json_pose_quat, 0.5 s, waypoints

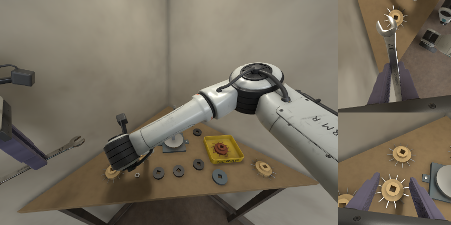R 478 74 74, 63 3 -78, 5 -100 0, 64. L 359 290 221, 0 0 -100, -80 -60 0, 17. Base. Camera 155 -12 506, 76 -11 -64, -14 -99 0
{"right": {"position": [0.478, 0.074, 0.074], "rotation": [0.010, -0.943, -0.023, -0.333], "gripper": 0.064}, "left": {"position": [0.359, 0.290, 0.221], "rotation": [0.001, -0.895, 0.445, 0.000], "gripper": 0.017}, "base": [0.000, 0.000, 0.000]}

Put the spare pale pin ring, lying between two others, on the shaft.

{"right": {"position": [0.477, 0.073, 0.032], "gripper": 0.050}, "left": {"position": [0.359, 0.290, 0.222], "gripper": 0.000}}
